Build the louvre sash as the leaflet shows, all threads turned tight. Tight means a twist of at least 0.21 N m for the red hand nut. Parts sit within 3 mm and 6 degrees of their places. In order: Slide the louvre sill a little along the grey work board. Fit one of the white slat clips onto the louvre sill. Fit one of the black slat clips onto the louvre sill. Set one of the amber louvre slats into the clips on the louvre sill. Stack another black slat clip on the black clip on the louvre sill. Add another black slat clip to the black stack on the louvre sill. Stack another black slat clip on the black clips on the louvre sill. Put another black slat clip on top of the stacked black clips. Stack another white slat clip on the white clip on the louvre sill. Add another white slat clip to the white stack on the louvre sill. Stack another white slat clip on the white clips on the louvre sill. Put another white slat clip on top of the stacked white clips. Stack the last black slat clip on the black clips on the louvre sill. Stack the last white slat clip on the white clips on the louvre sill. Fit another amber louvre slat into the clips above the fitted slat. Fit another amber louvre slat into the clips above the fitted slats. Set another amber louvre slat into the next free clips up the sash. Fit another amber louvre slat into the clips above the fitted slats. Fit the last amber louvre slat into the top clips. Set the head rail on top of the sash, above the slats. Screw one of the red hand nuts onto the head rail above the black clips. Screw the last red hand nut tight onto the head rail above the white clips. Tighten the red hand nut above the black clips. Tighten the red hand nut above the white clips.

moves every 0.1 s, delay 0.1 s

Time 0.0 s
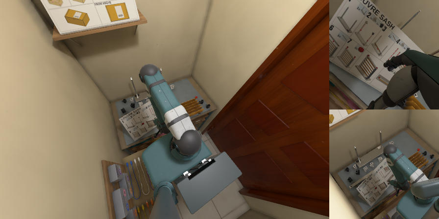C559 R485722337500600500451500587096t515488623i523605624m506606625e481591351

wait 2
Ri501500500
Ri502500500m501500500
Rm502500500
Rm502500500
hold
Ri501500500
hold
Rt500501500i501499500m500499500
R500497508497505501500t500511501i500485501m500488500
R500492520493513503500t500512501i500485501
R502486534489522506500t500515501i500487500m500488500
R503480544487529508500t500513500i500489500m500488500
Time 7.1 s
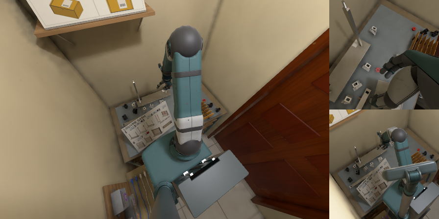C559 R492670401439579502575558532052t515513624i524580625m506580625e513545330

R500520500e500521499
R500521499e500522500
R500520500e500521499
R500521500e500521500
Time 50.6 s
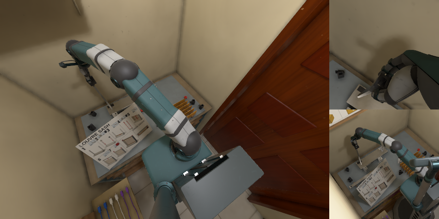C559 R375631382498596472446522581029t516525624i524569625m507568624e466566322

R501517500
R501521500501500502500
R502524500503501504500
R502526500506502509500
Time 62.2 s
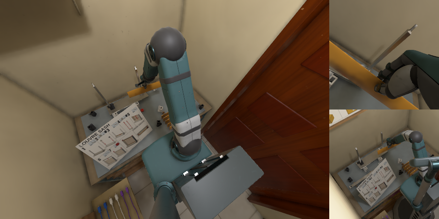C559 R458661400497600500459499591001t516537624i524553626m506554626e501543322

R457445506501493500500
R456446506500493500500
R455449508500494500500
R453452510500495501500
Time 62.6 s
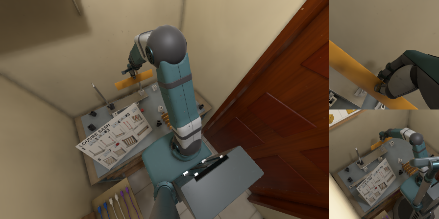C559 R441638402497600500450499586001t516537624i524553626m506554626e500540316

R448458514499496502500
R445467518499498503500
R444482522498500504500
R447498522498502504500
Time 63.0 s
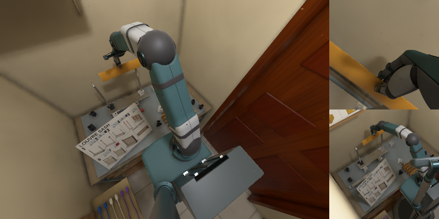C559 R420621408496600498445499583001t516537624i524553626m506554626e492544319

R460519518497502503500
R474537512498502502500
R488550507498501501500
R495556503498501499500
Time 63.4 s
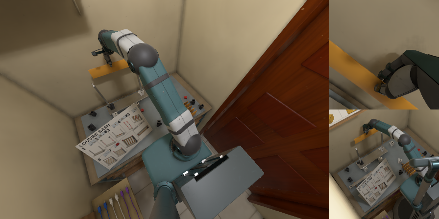C559 R403627415492600494447501585001t516537624i524553626m506554626e481557329

R499559502498500498500
R499559502498500498500
R499558502498500498500
R499558501497500498500
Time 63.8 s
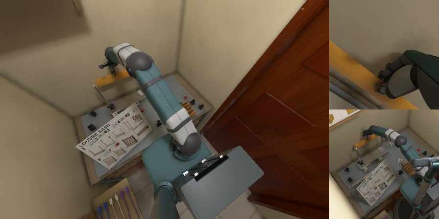C559 R402651416494599491447505585001t516537624i524553626m506554626e476567335

R499557501497500498500
R499554501496500497500
R499547501493500495500
R499539501491500492500
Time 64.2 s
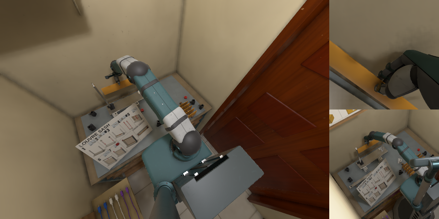C559 R401674416498599486447511584001t516537624i524553626m506554626e472581340

R499530500490499491500
R499523499491499492500
R500512499495500495500
R500504500
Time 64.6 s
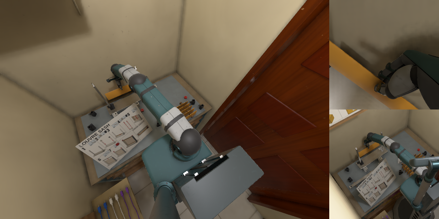C559 R401688416510596473449528581001t516537624i524553626m506554626e468602344

R500499500500500500500
Rt500508497i499496499m500496498
R500500500
R503503497498500499500
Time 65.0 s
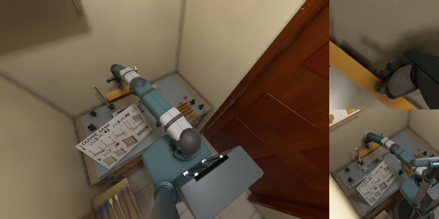C559 R401689416511595471450530581001t516538624i524553626m506554626e467605345

R505507493497500498500
R505510492497500498500
R504509494
R503508496
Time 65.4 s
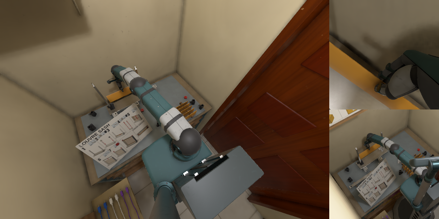C559 R403692414513594468450534580001t515537624i524553626m507554626e467605345

R502507498
R502508497
R502508497
R501509499
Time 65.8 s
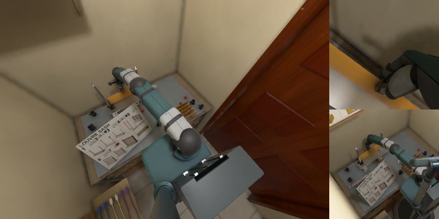C559 R404696412514594468450534580001t515537624i524553626m507554626e467605344

R500510501
R500512501
R500512499
R502513495
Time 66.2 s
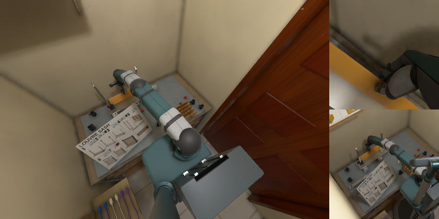C559 R404700412514594468450534580001t515537624i524553626m507554626e467608345

R504513493
R505513492
R505512492
R503508495
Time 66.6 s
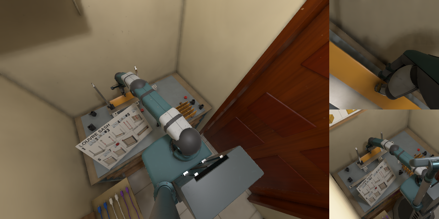C559 R405705410514594468450534580001t515538624i524553626m507554626e467608345

hold
hold
R500500500500500500500t502507498i499494498m499495498
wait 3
R500500500
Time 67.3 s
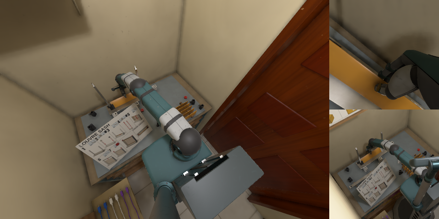C559 R406707409513594468450534580001t516538624i525553626m506554626e467607344

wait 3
Rt501505499i499496499m500497499
Rt500502500i500499500m500499500
Rt500499500i500501500m500501500
Rt500497500i500505501m500503500
Rt500494500i500507500m500507500
Rt500492500i499510499m500509499
Rt500495500i499506498m500506499
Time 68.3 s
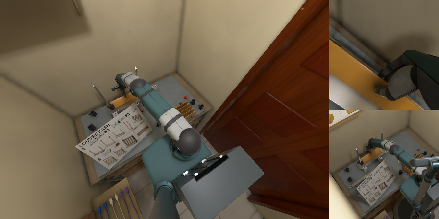C559 R406707409513594468450534580011t516533624i525559627m507559626e467607344

Rt500499500i499503499m500502499
R499498501
R496491506i500499500
R496483509499500499500t500493500i500507500m500508500
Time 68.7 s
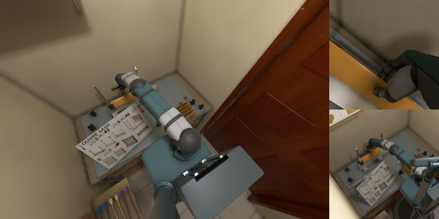C559 R405706409513594468450534580018t516531624i524563626m507563625e467607344

R506476505500496498500t499483500i500517500m500517500
R519474496501492497500i500516500
R533471485501487495500t500489500
R544472477500484494500
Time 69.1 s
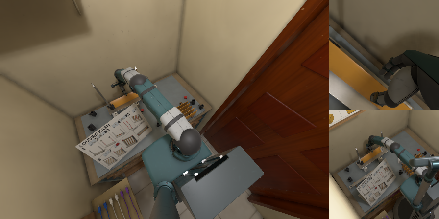C559 R410697410519594470446535576047t515516624i524578626m507578625e468601344

R551478471500482493500
R554486467499481492500
R555493464498481492500
R555497462498481492500
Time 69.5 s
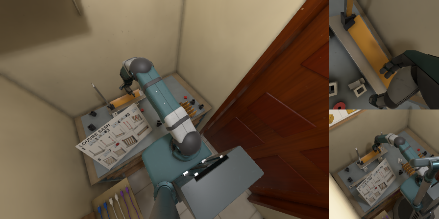C559 R434688396536591478430542558051t515514624i524580626m507580625e478572339

R554501461497481493500
R553505460497480493500
R552508459498480494500
R551510456498479495500
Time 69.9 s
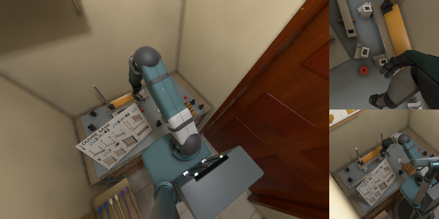C559 R453689382548587487422549539051t515514624i524580626m507580625e483562335

R547512452498477495500
R543514450499476495500
R537515451499475496500
R531514454499477497500
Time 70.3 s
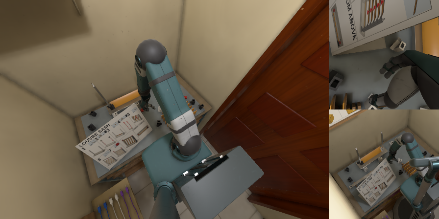C559 R472694363555584503417554512051t515514624i524580626m507580625e488555331

R523511464499482497500
R516508475499487498500
R508504487
hold
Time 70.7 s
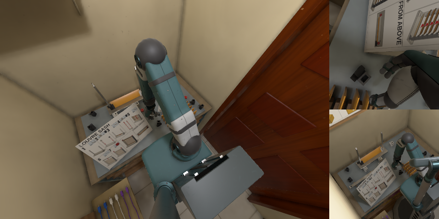C559 R481698350555582516418557491051t515514624i524580626m507580625e488553329

R500500500500500500500
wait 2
R503511493
R506521486
R507525487
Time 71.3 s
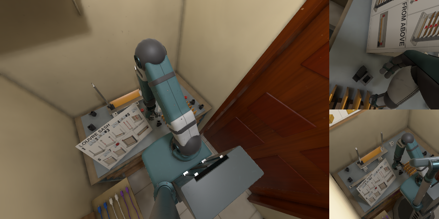C559 R482700349555582516418557491051t515514624i524580626m507580625e487554330

R505523493
R504522498
R503521501500501500500
R502519502
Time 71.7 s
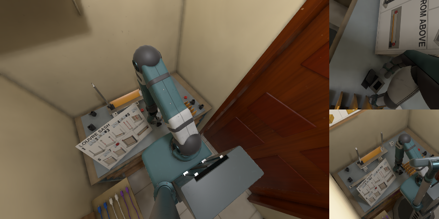C559 R484710345555582516418557491051t515514624i524580626m507580625e483562336

R502516502500501500500
R501510502
R500505501t500507500i500494500m500494500
R500502500t500513500i500488500m500488500
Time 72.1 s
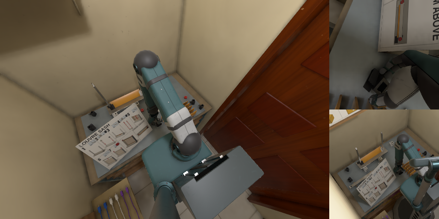C559 R485716346556582515418557492051t515514624i524580626m507580625e482568340

R500501500t500513500i500488500m500488500
Rt500501500i500500499m500501500
Rt500501499i499502499m500503499
Rt500505498i499501499m500501498
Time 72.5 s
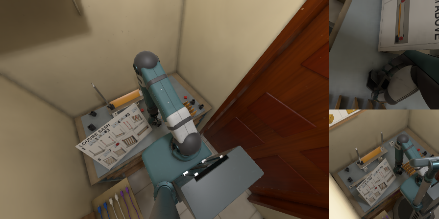C559 R485717346556582515418557492032t515523625i524570626m507570626e482569340

R500500500t501513497i499492499m500492498
Rt501512498
R500499501500501500500
R499491503500503501500
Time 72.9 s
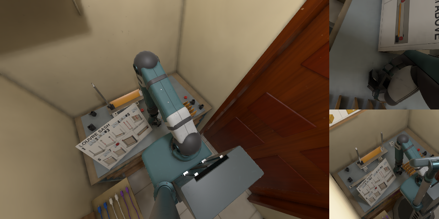C559 R485717346556582515418557492029t515526624i523570625m507570625e482569340

R497484507501507502500t501511498i500494499m499494499
R491486516504517505500
R483492525506527508500
R473497530507533512500
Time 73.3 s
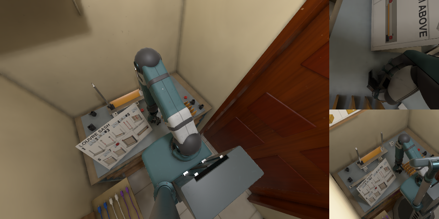C559 R483712349555583511416555503029t515526624i524570625m506570625e484565338

R467499531507535514500
R465501529507534516500
R466502527506532517500
R473504520504525514500
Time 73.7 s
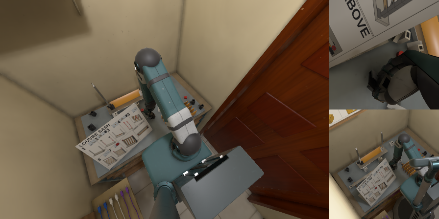C559 R470712361539592496420536548029t515526624i524570625m506570625e483566339

R481504514503517511500
R490503506502509506500
hold
R499500500
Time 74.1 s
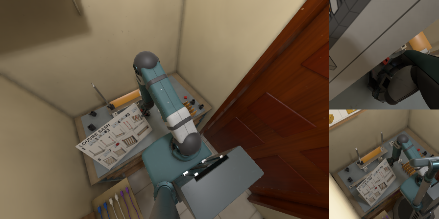C559 R461714367522597491432522570029t515526624i524570625m506570625e481569340

hold
R500501500
R501507500501500501500
R501512499503501502500
R501512499503504504500
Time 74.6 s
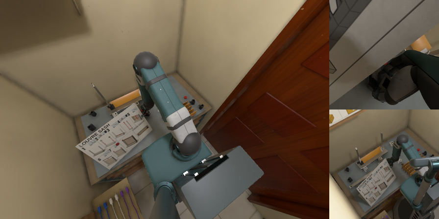C559 R461716367521597492432521570029t515526624i524570625m506570625e480572341

R501507500503508507500
R503503500504515512500
R504502499504521517500
R505502499501526520500
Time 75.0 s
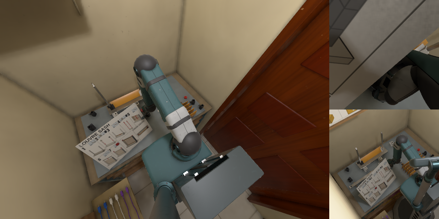C559 R461718367511599495439511578028t515526624i524569625m506569625e480575343

R505502500498529521500
R505502500495530522500
R505502500495528522500
R504501499496523519500
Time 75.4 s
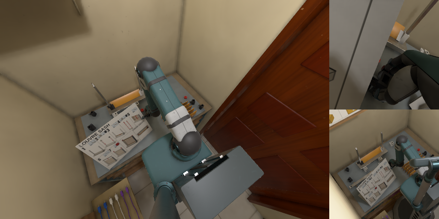C559 R461718367480598495473499596028t515527624i524569625m506569625e481580347

R503500499498517516500t501508498i499496499m500495498
R502501499499510509500t500503500i500499500m500498500
R501502500t500499500i500501500m500501500
Rt500497500i500503500m500504500
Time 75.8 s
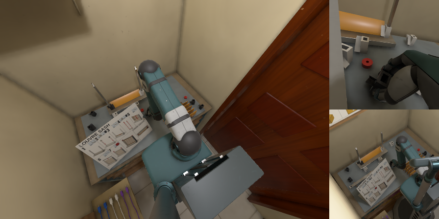C559 R462718367458591499498500600029t516526624i524570625m506570625e482585349

Rt500495500i500505500m500505500
Rt500487500i500511500m500511500
Rt500490500i500508500m500508500
hold
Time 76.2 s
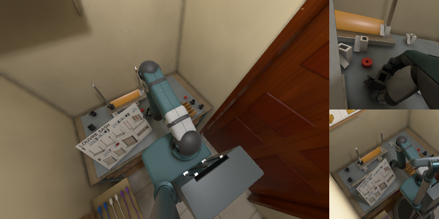C559 R462719367458591499498500600040t515520624i524575625m506575625e482585349

hold
R506488500500501500500
R510476501500500498500
R508473503499493490500
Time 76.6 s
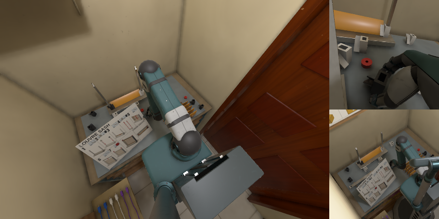C559 R463717367458591499499500600052t515514624i524580625m506580625e483583349

R503477505497484483500
R498482507496477478500
R496485508495473476500
R495486508494471477500
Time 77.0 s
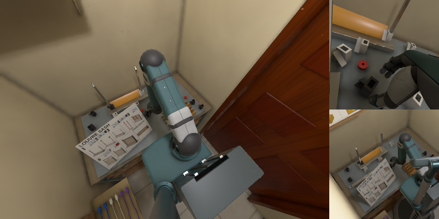C559 R465708369479597491481505598052t515514624i524580625m506581625e487568343

R494488507493469478500
R494491505493468480500
R494492505492468481500
R494494504492467483500
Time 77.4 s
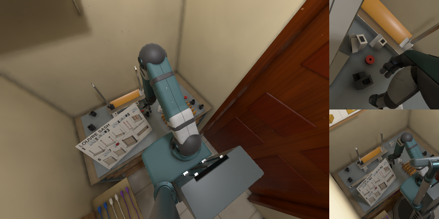C559 R465703371516597482445524580052t515514624i524580625m506581625e488561337

R493495503491466485500
R493497502490466486500
R493498501489466487500
R492500500489466489500
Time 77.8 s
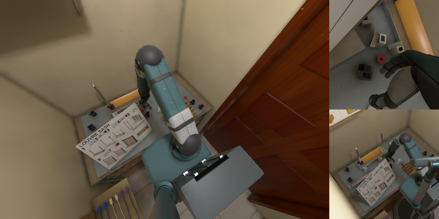C559 R463701373546588485423548543052t515514624i524580625m506581625e485562337

R492500500488465490500
R492501500487465491500
R492501499486466492500
R492502499485466494500
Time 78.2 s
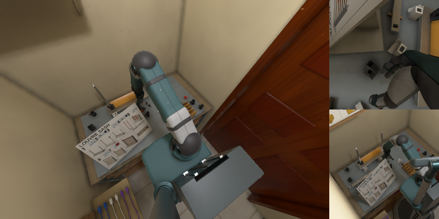C559 R460700373563578499422562494052t515514624i524580625m506581625e480569338

R491502498484466495500
R490503498483466496500
R489503498482467497500
R489503499481468498500
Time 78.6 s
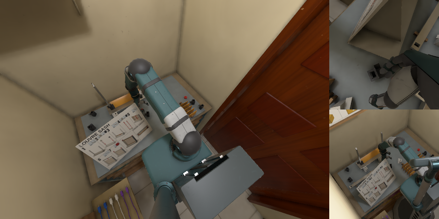C559 R457701373565574514442561446052t515514624i524580625m506581625e474578340

R489503499479469499500
R488504499478469500500
R488504499477470501500
R488504500476472502500
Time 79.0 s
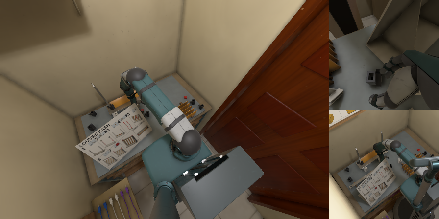C559 R452702373559578520477540411052t515514624i524580625m506581625e468590341

R488504500475474502500
R489504500478479502500
R492503500484485502500
R495501500491492502500
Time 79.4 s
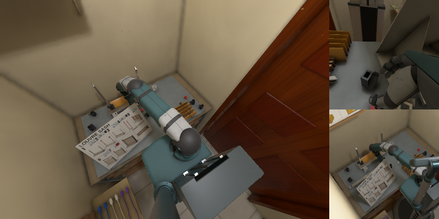C559 R447704373550586512511507401052t515514624i524580625m506581625e464607342

hold
hold
hold
R509505494
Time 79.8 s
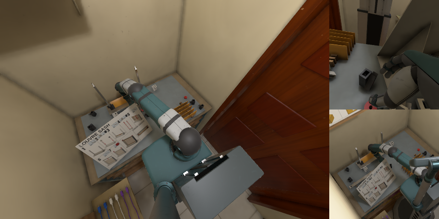C559 R446704373548587509518500402052t515514624i524580625m506581625e463612342

R519510488500500501500
R524513485500501502500
R524513487
R519515491500501501500
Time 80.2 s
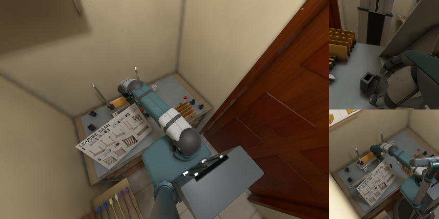C559 R451708369547588509518500402052t515514624i524580625m506581625e464606342

R514515496500502500500
R510515500500502500500
R508513501t500506500i500494500m500494500
R505509501t500512500i500488500m500488500
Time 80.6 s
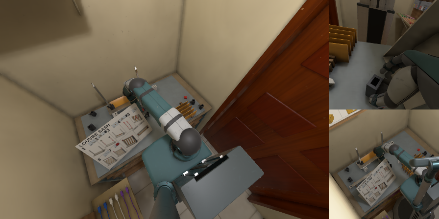C559 R458714367546588508515500401052t515514624i524580625m506581625e466605344

R503505500500501500500t500512500i500488500m500488500
Rt500507500i500493500m500493500
R500500500500500500500i500499500m500499500
Rt500507498i499497499m500498499
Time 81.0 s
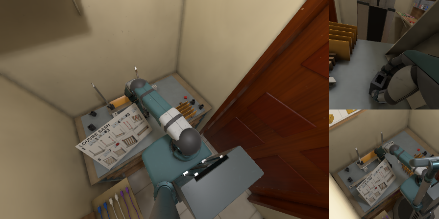C559 R459717367546588507514500401030t515524624i524569625m506569625e467607345

Rt501511497i499495498m500496498
R500498500
R498487500502501500500t501511498i499493499m500494499
R495474501505503499500m500494499
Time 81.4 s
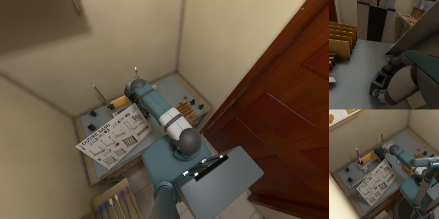C559 R459716367546588507515500401028t515526624i524569625m506568625e467607344

R486466501512508497500
R477462502519514496500
R469458503525520496500
R466454503527524498500
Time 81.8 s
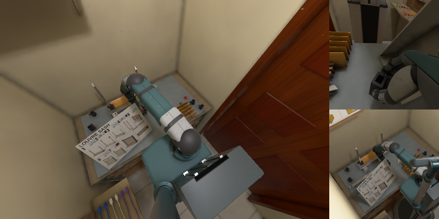C559 R454704368550585516504516401028t515525624i523569625m506568625e466594341

R465452504527527500500
R465452506526530502500
R465452507524531504500
R465452507521532506500
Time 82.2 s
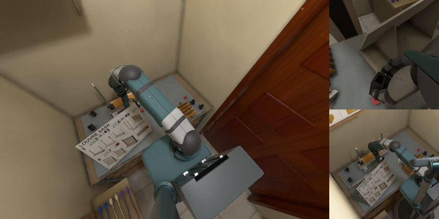C559 R439684369559576526470551420028t515526624i523569625m506568625e466577332

R466453507519533507500
R466454508517534509500
R466454508516534511500
R466454508514534513500
